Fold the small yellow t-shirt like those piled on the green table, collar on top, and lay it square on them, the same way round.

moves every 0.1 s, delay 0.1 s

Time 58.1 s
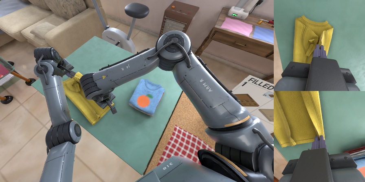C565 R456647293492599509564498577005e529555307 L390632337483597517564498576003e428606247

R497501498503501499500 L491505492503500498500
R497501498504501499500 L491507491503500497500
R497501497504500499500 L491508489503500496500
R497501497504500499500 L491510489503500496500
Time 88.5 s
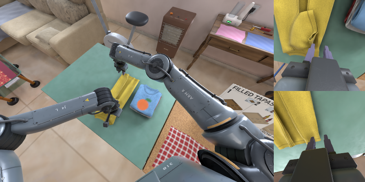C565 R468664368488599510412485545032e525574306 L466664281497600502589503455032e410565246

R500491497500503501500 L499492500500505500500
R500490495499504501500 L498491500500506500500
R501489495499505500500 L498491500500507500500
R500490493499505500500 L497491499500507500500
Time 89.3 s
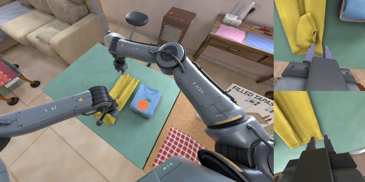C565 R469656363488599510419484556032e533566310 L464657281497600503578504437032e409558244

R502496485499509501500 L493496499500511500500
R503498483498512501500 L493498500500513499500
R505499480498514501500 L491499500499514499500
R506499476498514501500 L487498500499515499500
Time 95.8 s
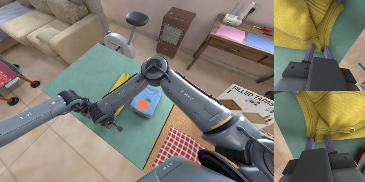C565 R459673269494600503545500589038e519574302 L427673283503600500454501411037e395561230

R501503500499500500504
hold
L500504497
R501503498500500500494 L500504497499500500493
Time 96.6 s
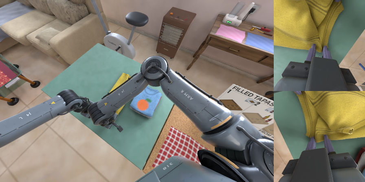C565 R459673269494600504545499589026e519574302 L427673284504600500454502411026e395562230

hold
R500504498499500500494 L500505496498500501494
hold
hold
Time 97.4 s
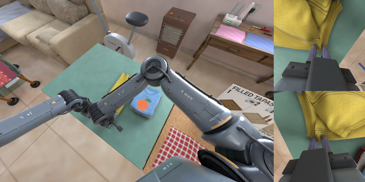C565 R459673269494600504545499589021e519574302 L427673284503600499454501411021e395561231

hold
hold
R500504498 L499505496
hold
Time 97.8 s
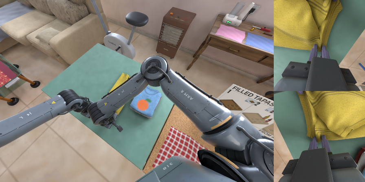C565 R459673269494600504545499589016e519574302 L427673284503600500454501411017e395562230

hold
R501504497499500500494 L500504496499499501493
hold
L499505496499500500493
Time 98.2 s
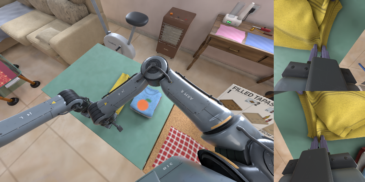C565 R459673269494600504545499589011e519574302 L427673284503600500455501411017e395562230

hold
R501504497499500500496 L500504495499500500495
hold
hold
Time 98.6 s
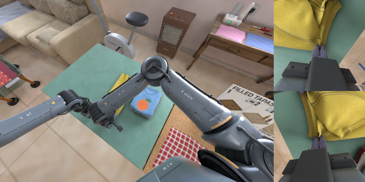C565 R459673269494600504545500589007e519574302 L427673283503600500454501411007e395562230

hold
L500505496
R501503497
L500504496
R501504498
hold
hold
hold
L500505496
hold
hold
L500504496
hold
hold
L500505497
hold
L500504496
hold
hold
hold
R501503498
hold
R501504498 L500505497
hold
hold
L500504496
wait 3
L500505497
hold
L500504496
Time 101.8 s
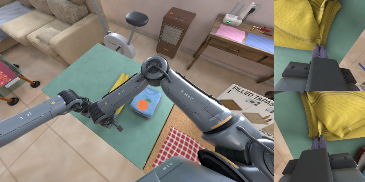C565 R459673269494600503545500589007e519574302 L427673283504600500454501411007e395562230

hold
hold
hold
hold
L500505497
hold
hold
L500504496
hold
hold
hold
R501503498 L500505497
hold
R501504498
L500504497
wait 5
L500505497
hold
hold
R501501498 L500502497
R502499499 L501500498498500501500
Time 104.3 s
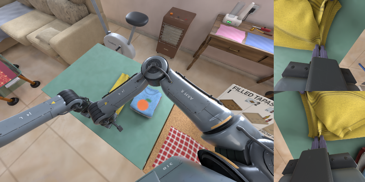C565 R459673269494600503545500589006e519574302 L427673283504600500454501411007e395562230

R502497500 L501498499
R502494502500500501500 L502495502
R502492503 L502492504
R503490504 L502490505499499500500
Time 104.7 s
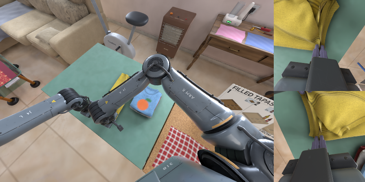C565 R459671269493600503545500589006e521573303 L428671284503600498454499411007e396561231

R503489506 L503489506
R504488507 L504488508
R505486509 L504486509
R506484512501500501500 L505484511
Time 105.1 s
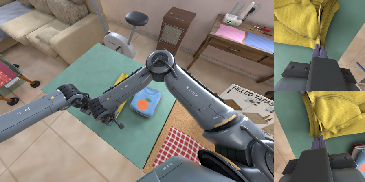C565 R461666272493600503545501589006e523570305 L429666287503600497455499411007e397558233

R507483513 L507483514
R508483515 L508483515
R508485515 L507485515
R507487515500500500500e513489506 L508486515
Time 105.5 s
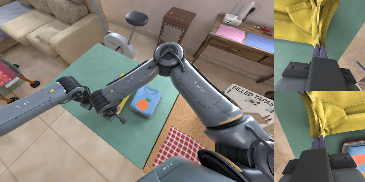C565 R464658278492600504545500589006e529565308 L432658293503600497455499411007e400555235

R507487515e514488506 L508487515
R508488516500500501500e514490505 L508489516
R508490516 L508490516
R509491515 L508491516
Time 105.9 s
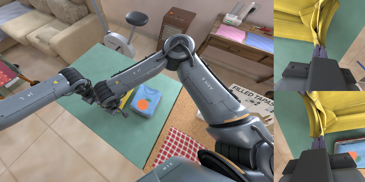C565 R467652285491599504545501589006e536560311 L436653300503600497455499411007e405552240

R508493515 L507493515
R507495515501500500500 L507495514
R507496514 L507496513
R507497512500500501500 L507497512
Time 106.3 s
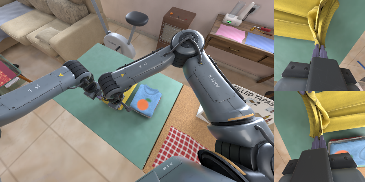C565 R471649292490599505545500589006e542558313 L439650306503600497455499411007e411552244

R506498511 L506498512
R505498510 L505499511
R504499510 L504499509
R504500508 L503499508
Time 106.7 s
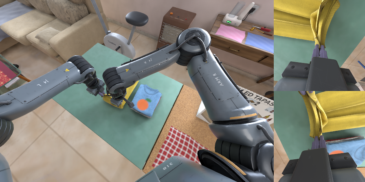C565 R473648297489599505545501589006e547557315 L442649311503600497455499411007e416552248

R503500505
L501500501
hold
hold
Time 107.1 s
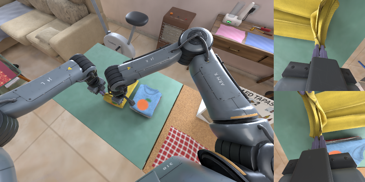C565 R474648299489599505545501589006e549557315 L443649313503600497455499411007e418552249

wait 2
L499500500
R499500499 L498500499e500496499 B500500499
R497500499501499500500 L497500498 B500500497
R496500498 L496500498500499500500 B500500495
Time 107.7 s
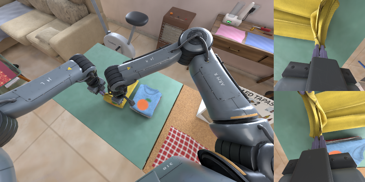C565 R474648299489599505545501589006e548557315 L442649313503600497455499411007e418552249

R496500498500499500500 L494501496 B500500493
R494500497499498500500 L493500495500498500500 B500500491
R492500496500497500500 L492500494500498500500 B500500490
R491500495500497500500 L490500493500498500500 B500500488
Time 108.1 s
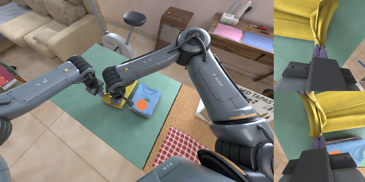C565 R472648298489599505543500590006e546557315 L440649311503600497457499410007e416551247

R490500495500497500500 L488500492500497500500 B500500486
R490500495500497500500 L488500491500497500500 B500500484
R489500494500497500500e489498496 L487500490500497500500 B500500483
R488500493500497500500e488496495 L486500489500496500500 B500500482
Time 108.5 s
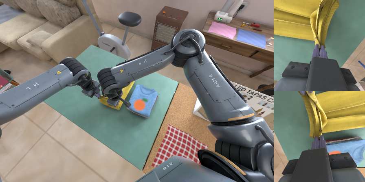C565 R468648295489599504539500592006e542558313 L435649307503600497461499408007e411551244

R486500492500496500500 L485500488500496500500 B500500480
R486500492500496500500 L485500487500496500500 B500500479
R486499492500496500500 L485499487500496500500 B500500479
R486500491500495500500 L484500486500495500500 B500500478
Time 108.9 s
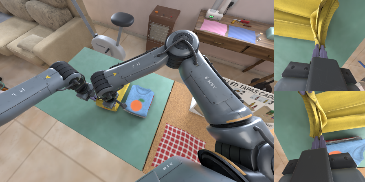C565 R462648292489599504534500594006e536557311 L428649302503600498466499406007e405551239

R485500490500495500500 L483500485500495500500 B500500477
R485500489500495500500 L484500485500496500500 B500500477
R486500489500496500500 L485500484500496500500 B500500477
R486500490500496500500 L484500483500495500500 B500500477
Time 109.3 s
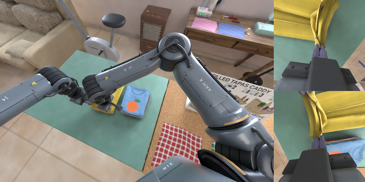C565 R455648288489599503526500597006e529557308 L421649296504600498473499404007e398551232

R486500489500495500500 L484500484500495501500e489497485 B500500477
R486500489500495500500 L485500484500496500500e490496485 B500500477
R487500490500496500500 L486500484500496500500 B500500477
R488500489500496500500 L487500484500495500500 B500500478
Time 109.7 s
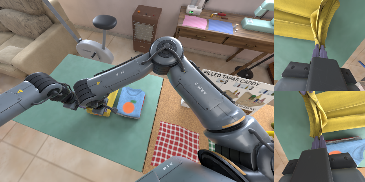C565 R449649283488599502519500598006e523558304 L414649288503600498480499402007e392550224

R488500489500496500500 L488500484500496500500 B500500479
R489500490500496500500 L488500485500496500500 B500500480
R490500490500496500500 L489500486499496500500 B500500481
R490500491500496500500 L490500486499497500500 B500500483
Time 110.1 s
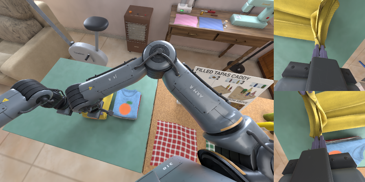C565 R443649278488599501513500599006e518558300 L409649281504600499487499401007e388550217

R491500492500497500500e491498492 L491500487500497500500 B500500484
R492500492500498500500e493496493 L491500489500497500500 B500500486
R494500493500498500500 L493500490500498500500 B500500487
R494500494500498501500 L494500492500498500500 B500500489
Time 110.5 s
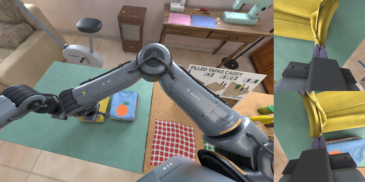C565 R439649274488599501509500600006e514557297 L405649275504600498492499400007e385551211

R495499495500498501500 L495500493500498500500 B500500491
R496500496500498500500 L496500494500498500500 B500500492
R497500497 L497500495 B500500494
R498500498 L498500497 B500500497
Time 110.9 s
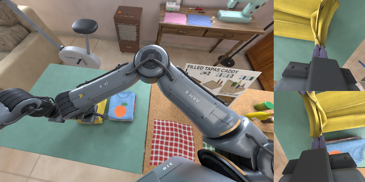C565 R437648272488599500505501600006e512557295 L402649272504600499495499400007e383551207

hold
R500500499
hold
hold
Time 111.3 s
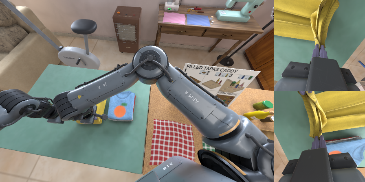C565 R437648271488599500505501600006e511557294 L402649271504600498495499400007e383551206

R500500503 L500500503
R500500506 L500500507
R500500509 L500500510
R500500510 L500500510
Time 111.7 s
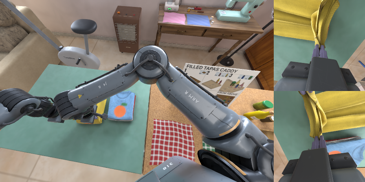C565 R437648272488599500505500600006e512557295 L402649273504600498495499400007e383551208

R500500510 L500500511
R501500510501500501500 L500500512501500500500
R501500512 L500500513
R501500513 L501500514
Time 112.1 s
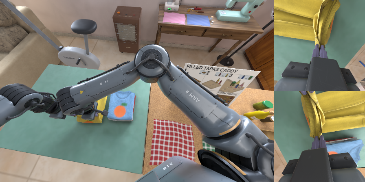C565 R437649277487599501505500600006e513557296 L402649278504600499495499400007e385551212

R500501514 L501500515
R500501515 L500501516
R501501516501500500500 L500501517
R501500517 L501500518501500501500
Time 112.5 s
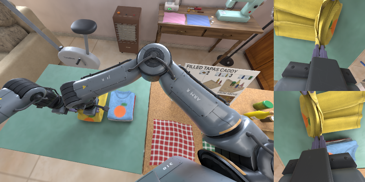C565 R437649283487599501505500600006e515558297 L402649284504600499495499400007e388552217

R500500518501500501500 L501500519
R500502518 L501502519502500501500
R501504519501500500500 L501503520503500502500
R502505520502500500500 L501504520503500503500
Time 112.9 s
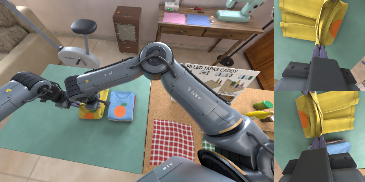C565 R437649291486599502505498600006e516558299 L403649293503600501495501400007e391553224

R502506521502500500500 L501506521503500503500
R502507521502500500500e501501501 L501508522503500503500
R501508521502500500500e500500500 L501509522503500503500
R501508520502500500500 L501509520503499503500
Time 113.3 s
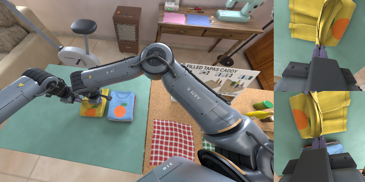C565 R438652300486599505505496600006e517559300 L403652302499600505495505400007e396555230

R501509519 L501509519503499503500
R501509518501500500500 L501509520502500502500
R502509518 L501509519
R502510518 L501509518
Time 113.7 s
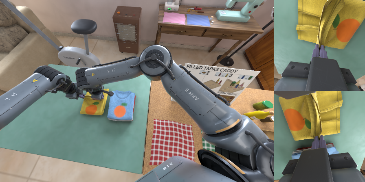C565 R438656309486599507505494600006e517561300 L404656311495600508495508400007e401559237

R501511516 L501510517
R501510514 L501510516
R501509512 L501510514
R501509511 L501509512
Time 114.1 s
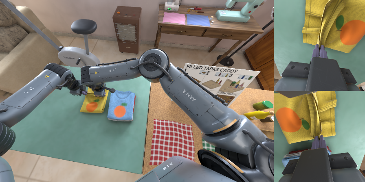C565 R439661316486599507505493600006e516565300 L404661319495600509495508400007e408564244

R500509509 L500509509
R500508507 L500508507
R500507505 L500507506
R500507505 L501507506
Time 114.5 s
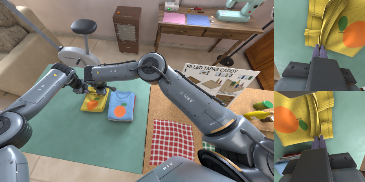C565 R439665320486599507505493600006e516568299 L404664323495600509495508400007e414568248

R501507504 L500506505
R501505504 L500505504
R500503502 L499504502
hold
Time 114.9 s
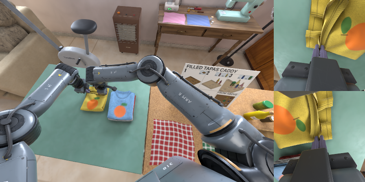C565 R439667322486599507505493600006e515570299 L405667325495600509495508400007e417571250

L500500500
hold
hold
R500502500 L500502500
R500504500 L500504500
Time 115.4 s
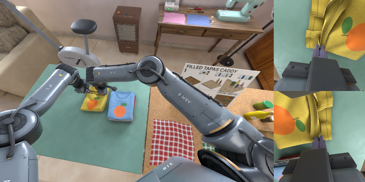C565 R439668322486599507505493600006e515570299 L405668326495600509495508400007e417571250

R501505500 L500505500
R501503500500500500520 L500504500500500501520
R500502500
hold
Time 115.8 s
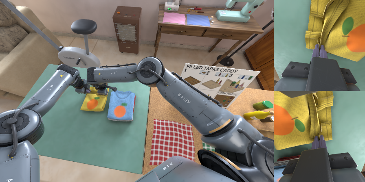C565 R439669322486599507505493600006e515571299 L405669326495599509495508400007e418572250

hold
hold
R500500500
hold
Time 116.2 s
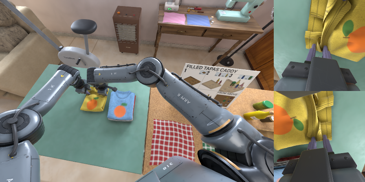C565 R439669322486599507505493600026e515571298 L405669326494599509495508400027e418572250

hold
R500500500 L500501501
R500500501
hold
R500501501 L500500501
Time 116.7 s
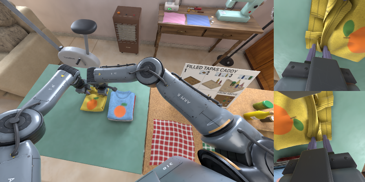C565 R439669323486599507505493600026e515571298 L405669326494599509495508400027e418573251

R500501501
L500501501
R500500502 L500501502501500500500
R500500504501500500500 L500500504
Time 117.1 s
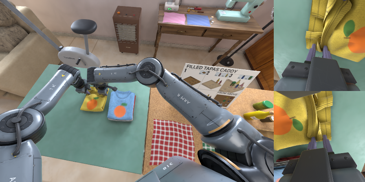C565 R439670323486599507505493600026e515572298 L405670326494599509495508400027e419573251

R500501506502500501500 L500500505502500500500
R501501508 L501501507503500500500
R501500510502500500500 L501501509
R501500512502501500500 L500500511502500501500
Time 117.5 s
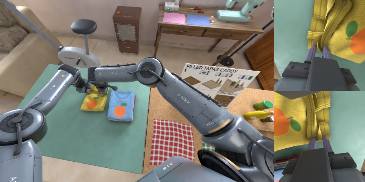C565 R439670325485599509505492600026e515572299 L405670328494599512495511401027e419573251

R501500513502501501500 L501500512502500501500
R501500513 L500500513502500501500
R501500513501500500500 L501501513503500501500
R501501512502500501500 L501501512
